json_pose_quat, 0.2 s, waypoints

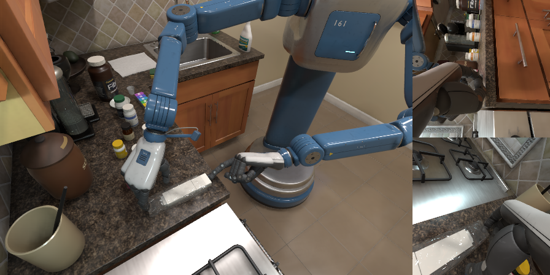R 866 -583 31, -7 1 -100, 97 -23 -7, 55, tips 21 14 177, 21 119 178, 9 62 106, -14 57 94, -30 56 85. L 788 -341 7, 69 -36 -63, 26 93 -25, 0, tips 47 -111 134, 41 -156 172, 8 -57 91, -14 -53 83, -31 -53 77. Camera 1181 -356 642, -69 -15 -70, -23 97 2
{"right": {"position": [0.866, -0.583, 0.031], "rotation": [0.027, -0.783, -0.621, 0.025], "gripper": 0.055, "thumb": [0.021, 0.014, 0.177], "index": [0.021, 0.119, 0.178], "middle": [0.009, 0.062, 0.106], "ring": [-0.014, 0.057, 0.094], "little": [-0.030, 0.056, 0.085]}, "left": {"position": [0.788, -0.341, 0.007], "rotation": [0.397, 0.071, 0.899, -0.172], "gripper": 0.000, "thumb": [0.047, -0.111, 0.134], "index": [0.041, -0.156, 0.172], "middle": [0.008, -0.057, 0.091], "ring": [-0.014, -0.053, 0.083], "little": [-0.031, -0.053, 0.077]}}

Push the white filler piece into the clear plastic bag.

{"right": {"rotation": [0.026, -0.783, -0.621, 0.028], "middle": [0.009, 0.062, 0.104], "ring": [-0.014, 0.057, 0.093], "little": [-0.030, 0.056, 0.084]}, "left": {"position": [0.793, -0.345, 0.007], "rotation": [0.394, 0.066, 0.901, -0.170], "index": [0.041, -0.157, 0.172], "middle": [0.007, -0.056, 0.092], "little": [-0.031, -0.053, 0.078]}}
